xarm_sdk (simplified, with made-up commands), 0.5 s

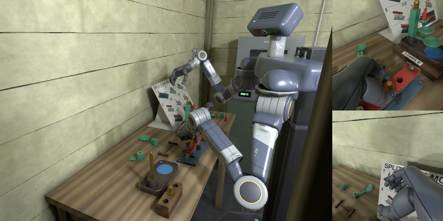R 456 -302 281, 6 70 -71, 100 -9 0, 44, tips 15 17 124, 21 76 126, 4 77 126, -12 77 122, -27 79 109. L 350 29 81, -30 -39 -87, -79 61 -1, 11, tips 15 -29 124, 15 -65 126, 6 -44 72, -10 -41 64, -22 -40 58. Base. Camera 341 925 547, 14 -93 -34, -99 -15 -1
right.set_servo_cartesian([455.8, -301.8, 281.3, 179.7, -44.9, 85.3])
right.set_gripper_position(390)
right.move_thumb(15.2, 17.3, 124.3)
right.move_index(21.0, 76.1, 125.7)
right.move_middle(4.0, 76.5, 125.6)
right.move_ring(-12.4, 76.7, 121.8)
right.move_little(-27.4, 78.9, 109.1)
left.set_servo_cartesian([350.1, 29.0, 81.4, -179.6, -29.6, -127.8])
left.set_gripper_position(96)
left.move_thumb(14.8, -28.7, 124.4)
left.move_index(15.3, -65.4, 126.0)
left.move_middle(6.3, -43.7, 71.9)
left.move_ring(-10.3, -40.8, 64.3)
left.move_little(-21.9, -39.6, 58.0)
base.move(0.0, 0.0, 0.0)

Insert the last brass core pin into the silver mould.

right.set_servo_cartesian([455.8, -301.9, 281.3, 179.7, -44.9, 85.3])
right.set_gripper_position(392)
right.move_thumb(15.3, 17.1, 124.4)
right.move_index(21.0, 76.3, 125.7)
right.move_middle(4.1, 77.2, 125.2)
right.move_ring(-12.4, 76.5, 121.7)
right.move_little(-27.4, 78.7, 109.1)
left.set_servo_cartesian([350.1, 30.3, 100.5, -179.6, -29.6, -127.5])
left.set_gripper_position(108)
left.move_thumb(14.8, -27.4, 124.4)
left.move_index(15.3, -66.4, 125.0)
left.move_middle(6.3, -43.7, 74.2)
left.move_ring(-10.3, -39.8, 65.7)
left.move_little(-21.4, -38.6, 59.5)
base.move(0.1, 0.1, 0.0)
